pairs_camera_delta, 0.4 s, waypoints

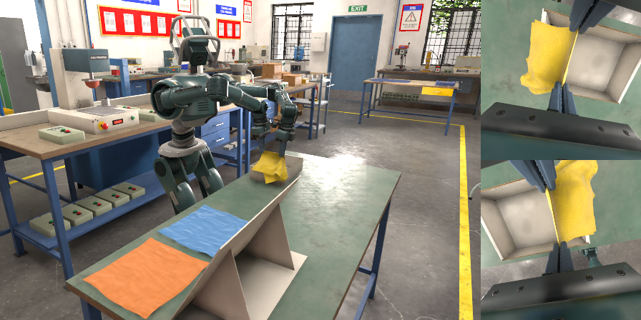R 106 -48 1593, 8 96 28, -53 28 -80, 2. L 194 -29 1538, -11 92 39, 54 -28 80, 2. Base. Camera 621, 1 -94 -33

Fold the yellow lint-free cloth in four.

R: position x=-8 y=-43 z=-43 rotation rx=-2.8 ry=+1.6 rz=-4.9 grip=+1 | L: position x=-8 y=-54 z=-47 rotation rx=-2.9 ry=+1.7 rz=-4.8 grip=+1 | base forward=+0 left=+0 turn_left=+0.0
